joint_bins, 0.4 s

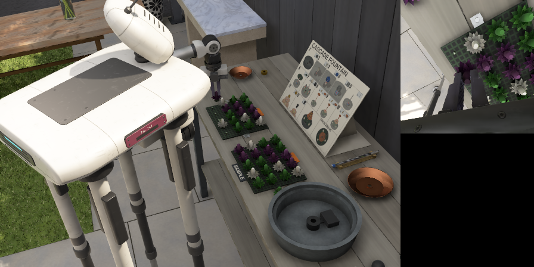R joints -83 96 80 113 80 97 104, 641 194 926, 0 -1 -100, 70 -71 1, 12. Torso joints 575. Base. Camera -524 -981 1959, 53 60 -60, 69 -72 -10

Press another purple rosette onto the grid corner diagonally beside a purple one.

120 120 140 124 140 120 146 0 128 128 128 128
